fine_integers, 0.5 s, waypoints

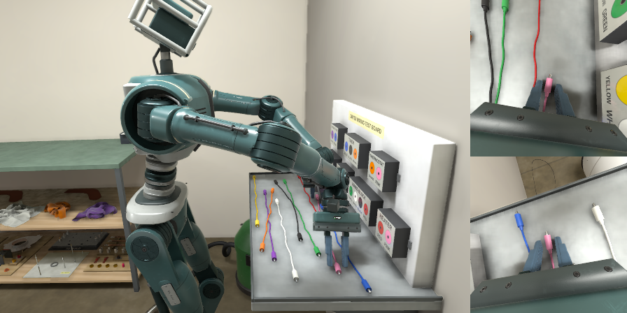R 480 -290 21, -6 -51 -86, -99 10 1, 25. L 522 118 21, 8 51 -85, 99 -15 1, 25. Base. Camera 263 -964 507, -4 96 -29, 100 3 -4
47961,-29020,2107,18049,-19975,4901,2538,52200,11838,2110,-20653,-17834,-5858,2517,0,0,0

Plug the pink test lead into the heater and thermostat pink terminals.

47987,-28767,1358,18065,-19923,4940,38,52231,11625,1357,-20620,-17852,-5834,18,1,0,0
